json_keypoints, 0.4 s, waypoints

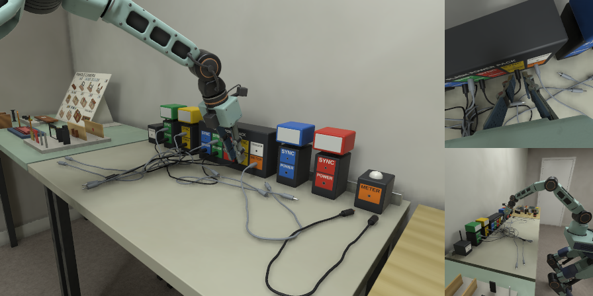R 743 -46 64, 45 0 -89, -1 -100 0, 22. Base. Camera 115 -564 312, 71 65 -27, 68 -74 2
{"arm": {"points": [688.5, -45.4, 171.3, 743.0, -25.0, 64.3, 742.7, -66.8, 64.4]}, "base": [0.0, 0.0, 0.000]}

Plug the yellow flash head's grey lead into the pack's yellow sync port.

{"arm": {"points": [677.2, -22.9, 195.1, 733.7, -18.8, 87.3, 721.2, -58.7, 87.3]}}
